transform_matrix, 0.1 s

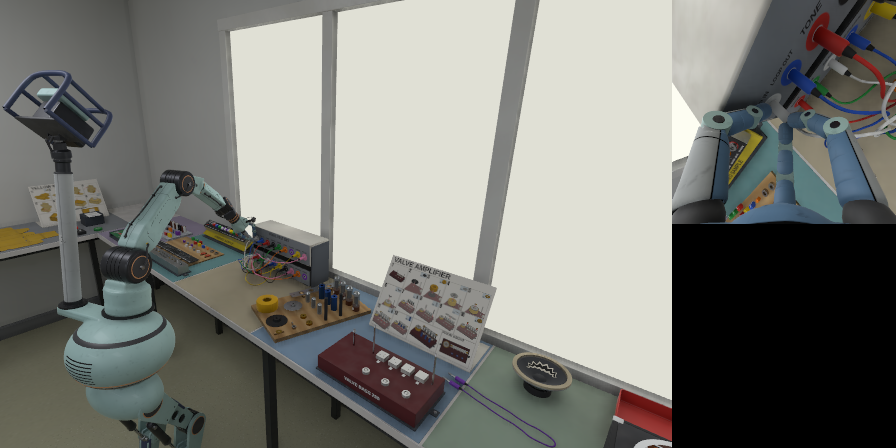R 709 -22 166, 54 -25 -80, -77 23 -60, 16, tips 0 -25 146, 7 9 143, -9 8 145. Base. Camera -872 -1080 857, 89 33 -31, 35 -94 2
matrix: -0.335 -0.769 0.544 0.709 -0.939 0.229 -0.255 -0.022 0.071 -0.597 -0.799 0.166; gripper: 0.016; thumb: 0.000 -0.025 0.146; index: 0.007 0.009 0.143; middle: -0.009 0.008 0.145
base: 0.000 0.000 0.000

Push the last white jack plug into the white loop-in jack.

matrix: -0.336 -0.764 0.550 0.702 -0.939 0.228 -0.257 -0.020 0.071 -0.603 -0.794 0.160; gripper: 0.008; thumb: 0.000 -0.024 0.146; index: -0.008 0.000 0.133; middle: 0.004 0.001 0.137
